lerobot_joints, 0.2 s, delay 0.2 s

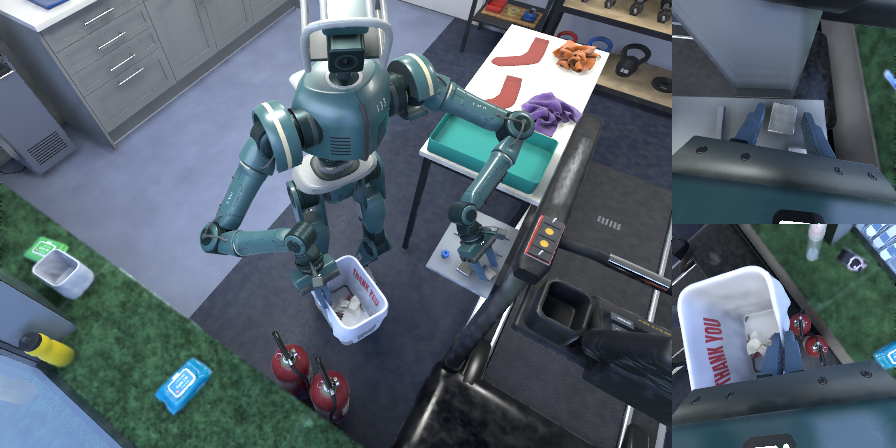R joints 21 48 -16 130 -136 99 35, 437 -271 1024, 47 4 -88, 8 -100 0, 5. L joints 73 44 -101 107 -152 74 98, 533 218 926, 62 21 -75, 31 -95 -1, 50. Torso joints 477. Base. Camera 807 -414 1990, -50 24 -83, 46 89 -2
{"right_j1.pos": 20.9, "right_j2.pos": 47.5, "right_j3.pos": -16.0, "right_j4.pos": 129.7, "right_j5.pos": -135.6, "right_j6.pos": 98.8, "right_j7.pos": 34.7, "right_grip.pos": 4, "left_j1.pos": 73.3, "left_j2.pos": 43.8, "left_j3.pos": -100.9, "left_j4.pos": 106.9, "left_j5.pos": -151.7, "left_j6.pos": 74.2, "left_j7.pos": 98.0, "left_grip.pos": 46, "t1.pos": 476.6, "forward.pos": 0.0, "left.pos": 0.0, "turn_left.pos": 0.0}

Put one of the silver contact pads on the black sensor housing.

{"right_j1.pos": 20.8, "right_j2.pos": 47.5, "right_j3.pos": -15.8, "right_j4.pos": 129.7, "right_j5.pos": -135.4, "right_j6.pos": 98.7, "right_j7.pos": 34.8, "right_grip.pos": 4, "left_j1.pos": 73.0, "left_j2.pos": 43.7, "left_j3.pos": -101.0, "left_j4.pos": 106.6, "left_j5.pos": -152.0, "left_j6.pos": 74.0, "left_j7.pos": 98.1, "left_grip.pos": 9, "t1.pos": 476.7, "forward.pos": 0.1, "left.pos": -0.2, "turn_left.pos": 0.0}
